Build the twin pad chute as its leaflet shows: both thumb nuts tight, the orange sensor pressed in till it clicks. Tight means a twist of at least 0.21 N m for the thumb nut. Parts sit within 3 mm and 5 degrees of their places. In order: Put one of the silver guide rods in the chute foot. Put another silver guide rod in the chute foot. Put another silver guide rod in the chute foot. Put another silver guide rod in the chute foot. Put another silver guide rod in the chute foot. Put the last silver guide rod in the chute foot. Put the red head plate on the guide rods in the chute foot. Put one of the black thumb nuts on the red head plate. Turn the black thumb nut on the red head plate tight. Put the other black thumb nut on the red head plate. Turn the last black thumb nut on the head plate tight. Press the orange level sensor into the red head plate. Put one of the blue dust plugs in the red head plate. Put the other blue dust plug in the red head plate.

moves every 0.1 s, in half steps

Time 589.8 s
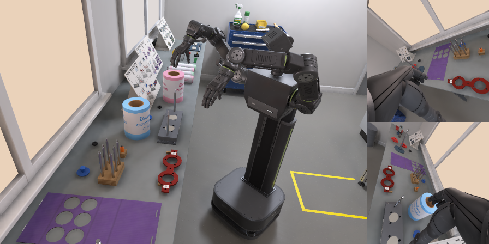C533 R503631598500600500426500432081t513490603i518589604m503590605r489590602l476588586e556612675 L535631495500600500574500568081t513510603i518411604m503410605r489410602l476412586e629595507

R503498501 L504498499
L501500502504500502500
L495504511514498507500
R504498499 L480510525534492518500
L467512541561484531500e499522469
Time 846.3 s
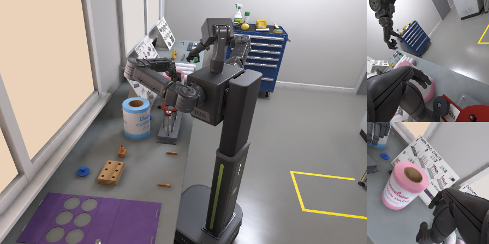C533 R524672713500600500400500494020t514516591i514561591m505536562r491533556l482533550e599619664 L497684635500600499456499410054t505498603i520432605m505432605r491466555l482467550e447624552

L523498521t505490501
L529498512t508489501
L529498497t510491501
L527498487t512493501
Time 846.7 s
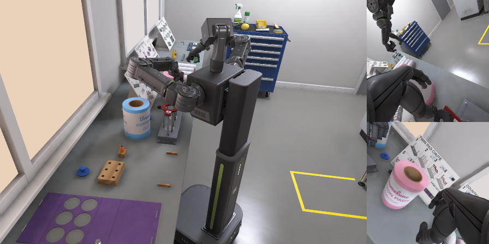C533 R525672713500600500400500494020t514516591i514561591m505536562r491533556l482533550e599619664 L501684638500600499455499411042t510486604i520432605m505432605r491466555l482467550e449624556

L518500476t510498501
L508500473t503502500
L500500471t499504500
L493500471t497505500
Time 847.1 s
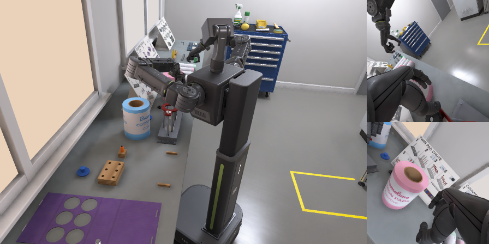C533 R525672713500600500400500494020t514516591i514561591m505536562r491533556l482533550e599619664 L503684634500600500456500410040t516484604i520432605m505432605r491466555l482467550e449623555

L484500472t496507500
L479500476t495508500
L473500484t494509500
L472500494t493508500
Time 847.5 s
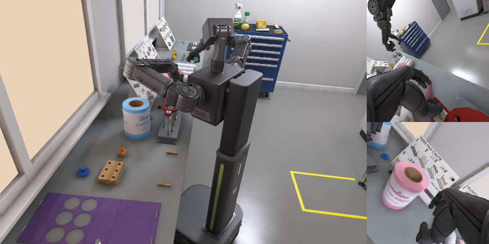C533 R525672713500600500400500494020t514516591i514561591m505536562r491533556l482533550e599619664 L499684630500600500456500410047t517491604i520432605m505432605r491466555l482467550e446623551

L474500505t492505500
L481498515t492501500
L493498522t494498500e509500513
L502498525t496496500e514500522
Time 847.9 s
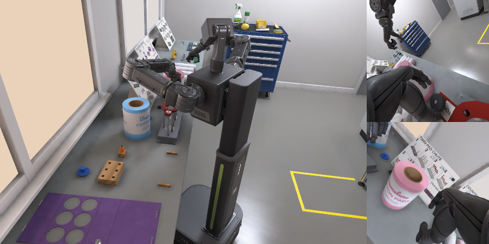C533 R524672713500600500400500494020t514516591i514561591m505536562r491533556l482533550e599619664 L496684633500600499456500410054t509498604i520432605m505432605r491466555l482467550e446624551

L509498525t499494500
L517498525t501491500
L522498519t504488500
L528498513t508487500
